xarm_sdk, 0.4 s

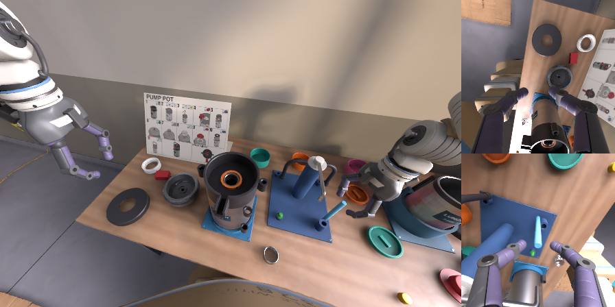R 306 -331 174, 0 14 -99, -100 0 0, 39, tips 0 -28 146, 0 28 147. L 317 291 330, 0 0 -100, 100 0 0, 34, tips 0 26 146, 0 -25 147. Base. Camera 102 0 594, 68 1 -73, 1 -100 0
right.set_servo_cartesian([306.2, -331.5, 173.6, 179.9, 7.9, -90.2])
right.set_gripper_position(263)
right.move_thumb(0.0, -27.8, 145.9)
right.move_index(0.0, 27.9, 146.6)
left.set_servo_cartesian([317.2, 290.7, 329.7, -179.9, -0.1, 90.0])
left.set_gripper_position(229)
left.move_thumb(0.0, 26.0, 146.2)
left.move_index(0.0, -24.5, 146.9)
base.move(0.0, 0.0, 0.0)

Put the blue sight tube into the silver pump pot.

right.set_servo_cartesian([306.0, -331.5, 171.4, 179.9, 7.9, -90.1])
right.set_gripper_position(164)
right.move_thumb(0.0, -19.6, 145.9)
right.move_index(0.0, 20.1, 146.5)
left.set_servo_cartesian([317.2, 290.9, 329.6, -179.9, -0.1, 90.0])
left.set_gripper_position(227)
left.move_index(0.0, -24.4, 146.9)
base.move(0.1, 0.1, 0.0)
